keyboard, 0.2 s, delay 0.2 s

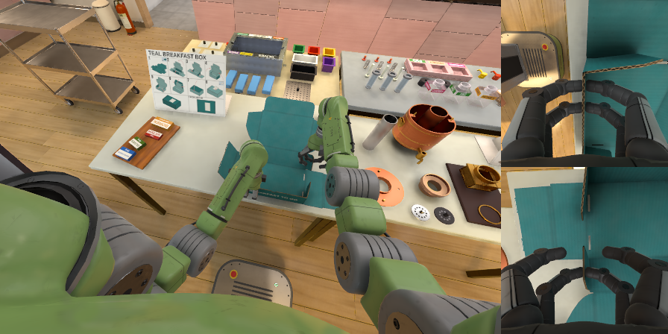R 263 685 444, -6 97 -25, -97 0 23, 47, tips 19 -31 130, 18 32 130, -18 7 135, -18 -7 135. L 8 727 343, 0 100 0, 23 0 97, 0, tips 19 7 130, 18 -7 130, -18 -7 130, -18 8 131. Base. Camera 1554, 0 85 53, 100 0 0

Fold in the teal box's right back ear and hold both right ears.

R> a3 f3 s12 i2 x1
